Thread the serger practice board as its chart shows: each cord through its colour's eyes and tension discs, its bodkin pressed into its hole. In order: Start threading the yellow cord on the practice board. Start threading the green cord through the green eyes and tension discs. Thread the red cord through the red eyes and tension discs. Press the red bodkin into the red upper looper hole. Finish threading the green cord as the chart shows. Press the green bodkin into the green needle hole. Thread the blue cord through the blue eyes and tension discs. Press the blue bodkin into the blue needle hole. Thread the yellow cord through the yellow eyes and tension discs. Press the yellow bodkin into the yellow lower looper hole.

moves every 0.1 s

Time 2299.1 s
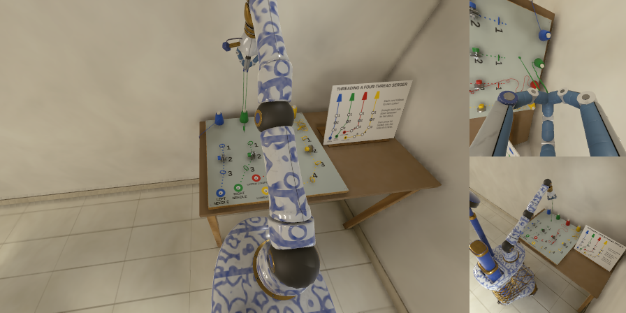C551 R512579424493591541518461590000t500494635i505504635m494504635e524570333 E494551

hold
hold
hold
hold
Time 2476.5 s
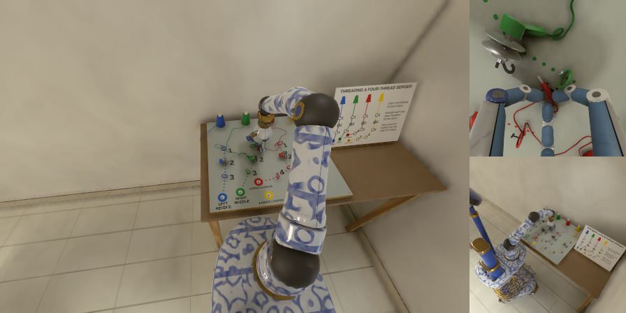C551 R534668396500600500489500599017t500483632i514508633m486508633e546564328 E494551

R499500499499517500500
R499501499499516500500
R500506500500510500500
R499510500
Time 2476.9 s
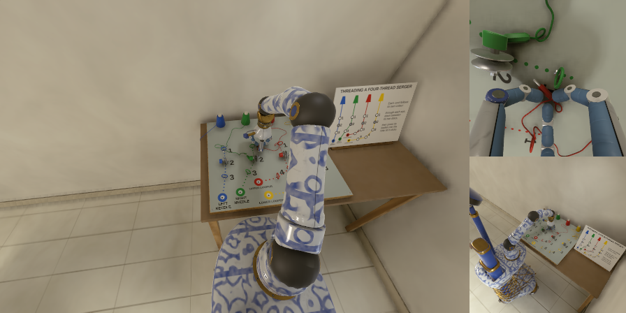C551 R534669396500600500510500599017t500484632i514508633m486508633e544564328 E494551

Rt500500501
R500505500
hold
Rt500497505
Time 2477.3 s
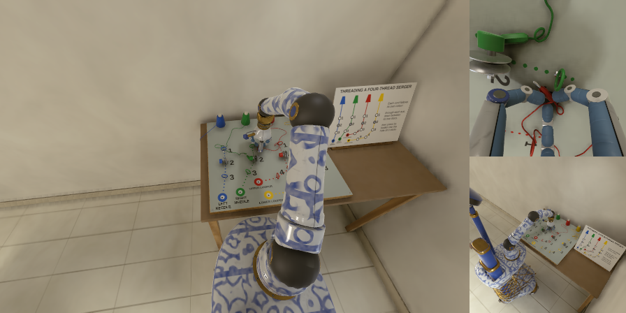C551 R533670396500600500510500599015t500486629i514508633m486508633e544564328 E494551

Rt500496505
Rt500495506
Rt500494506
Rt500494507
Rt500493507
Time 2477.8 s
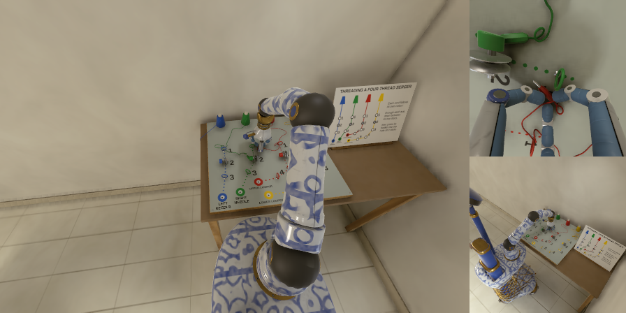C551 R534670396500600500510500599015t500486630i514508633m486508633e544564328 E494551

Rt500493507
Rt500493508
Rt500492508
hold
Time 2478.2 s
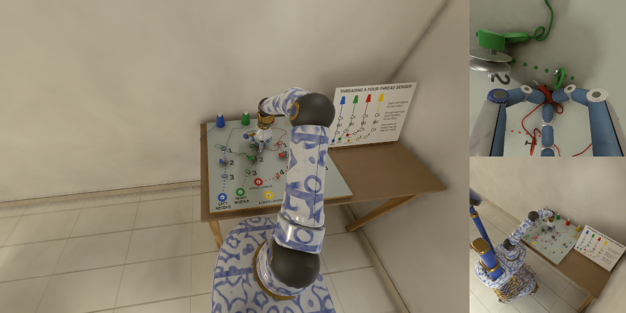C551 R534670396500600500510500599016t500485631i514508633m486508633e544564328 E494551

Rt500491508
R499505499
Rt500491508
R498505499
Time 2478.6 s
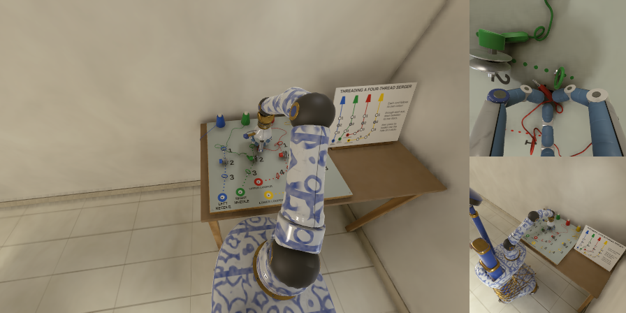C551 R534669396500600500510500599016t500485631i514508633m486508633e544564328 E494551

R498504499t500490508
hold
hold
R500500500t500501500
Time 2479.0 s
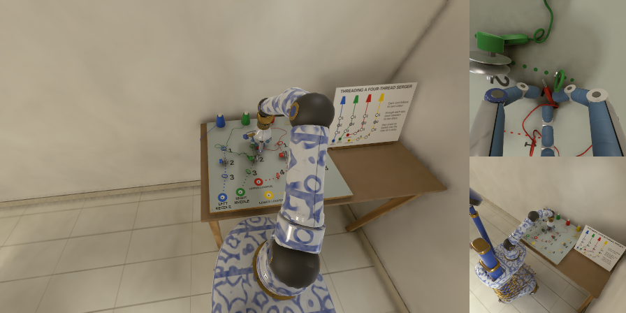C551 R533670396500600500510500599021t500478638i514508633m486508633e544564328 E494551

Rt500502499
Rt500503498
R501500500t500504497
R501499500t500504496
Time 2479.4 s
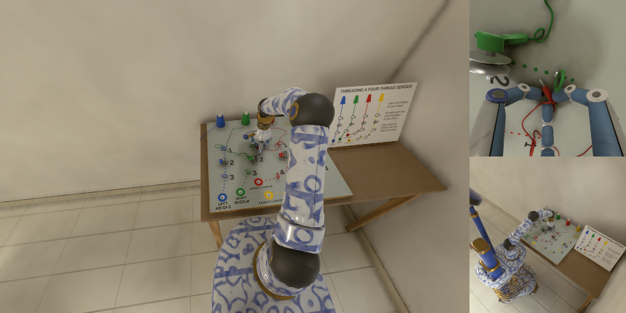C551 R533670396500600500510500599018t500481635i514508633m486508633e544564328 E494551

hold
R500499500
R500499500
R500499500
R500499500
R500499500
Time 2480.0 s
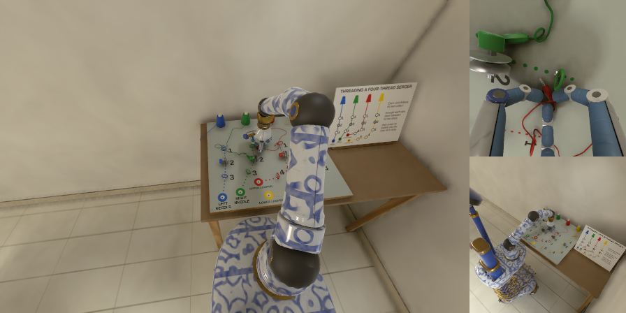C551 R533670396500600500510500599017t500483633i514508633m486508633e544564328 E494551

R500499500
hold
R500499500
hold
R500499500
hold
R500499500
hold
R500499500
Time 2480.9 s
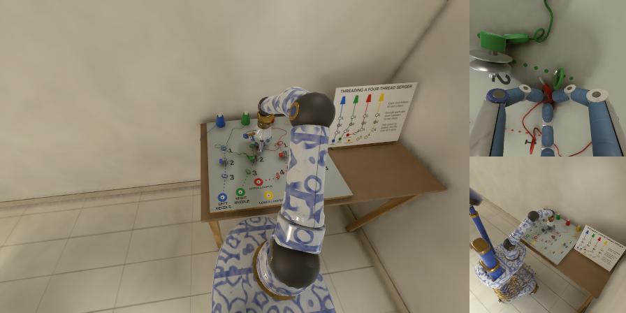C551 R533669396500600500510500599017t500483633i514508633m486508633e544564328 E494551

hold
R500499499
hold
R500499500
hold
R500499500
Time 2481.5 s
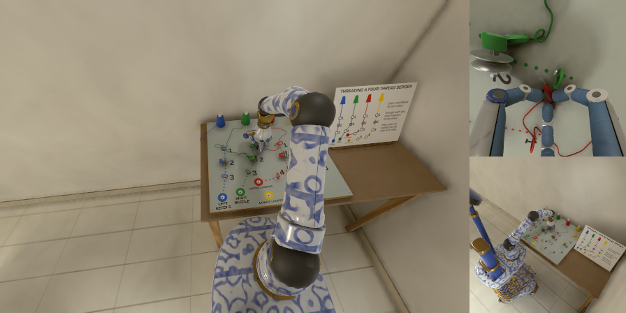C551 R533669396500600500510500599017t500483633i514508633m486508633e544563328 E494551

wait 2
Rt500498500i502501500m498502500
R500497500
R500494500t500498500m498501500
R500492500
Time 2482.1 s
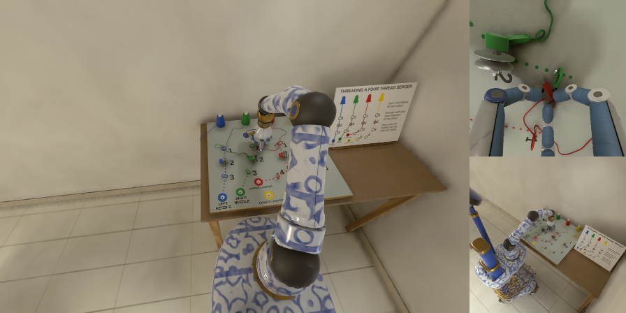C551 R533667396500600500510500599021t500482633i516509633m484510633e544563327 E494551

R500492500
R500492500
R500493500
R500495500
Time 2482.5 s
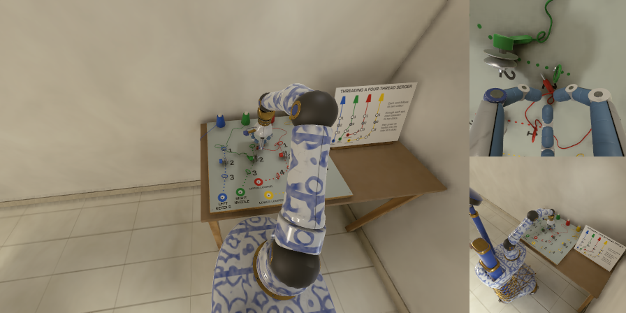C551 R533664396500600500510500599022t500481633i516509633m484509633e544561326 E494551

R500498500
hold
hold
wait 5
R500497501497505502500
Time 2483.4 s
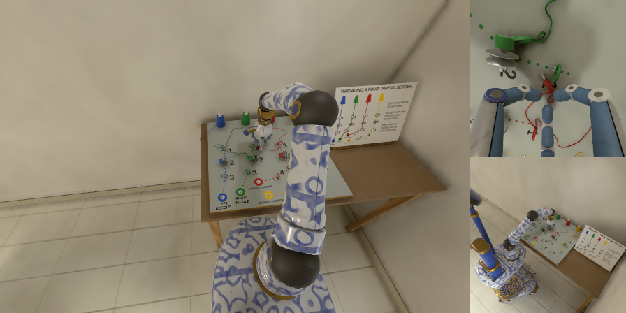C551 R533664396500600500510500599022t500481633i516509633m484509633e544561326 E494551

R500495503494509504500
R500497503492511505500
R499500503491512506500
R499501504491512505500
